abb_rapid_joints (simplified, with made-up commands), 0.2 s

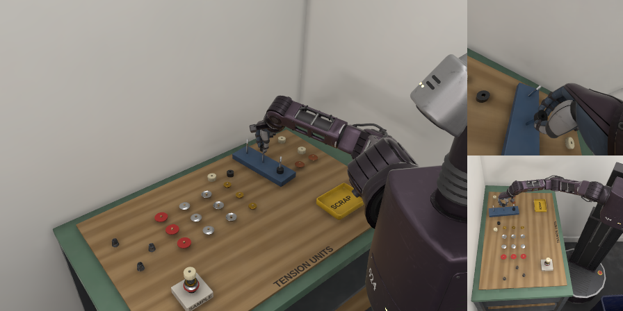R joints -43 51 61 84 36 -69 44, 172 -699 92, 0 0 -100, 16 -99 0, 14, tips 14 27 104, 20 53 105, 5 53 105, -8 36 47, -18 35 43. Torso joints 730. Base. Camera 377 370 837, -8 -81 -58, -99 12 -2
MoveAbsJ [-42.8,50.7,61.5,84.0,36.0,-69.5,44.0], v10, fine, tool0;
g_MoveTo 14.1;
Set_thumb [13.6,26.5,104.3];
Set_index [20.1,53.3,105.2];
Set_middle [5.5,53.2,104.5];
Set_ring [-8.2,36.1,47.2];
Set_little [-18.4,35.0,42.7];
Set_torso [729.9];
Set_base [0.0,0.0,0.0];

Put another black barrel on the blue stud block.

MoveAbsJ [-41.3,50.0,58.8,82.1,35.0,-67.0,44.3], v80, fine, tool0;
g_MoveTo 0.0;
Set_thumb [14.6,40.4,100.1];
Set_index [18.9,47.0,103.5];
Set_middle [5.3,47.2,102.3];
Set_ring [-8.3,35.9,47.0];
Set_little [-18.1,35.0,42.7];
Set_base [-0.1,-0.1,0.0];
